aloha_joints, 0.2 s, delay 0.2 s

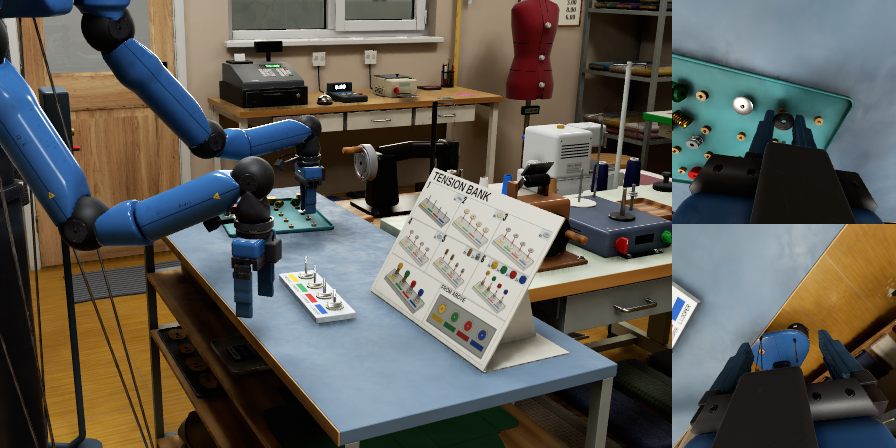R joints -9 23 91 0 -114 9, 556 -139 102, 0 0 -100, 0 -100 0, 94. L joints 56 35 60 0 -95 -20, 392 679 41, 1 0 -100, 59 -81 0, 29. Torso joints 745. Base. Camera 1058 -1392 652, -26 92 -29, 96 27 1
[0.979, 0.607, 1.055, 0.003, -1.657, -0.347, 0.31, -0.159, 0.403, 1.587, 0.000, -1.990, 0.159, 1.00, 0.745, 0.000, 0.000, 0.000]

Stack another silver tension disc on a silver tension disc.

[0.857, 0.482, 1.339, 0.003, -1.819, -0.224, 0.24, -0.159, 0.404, 1.586, 0.000, -1.990, 0.159, 1.00, 0.745, 0.000, 0.000, 0.000]
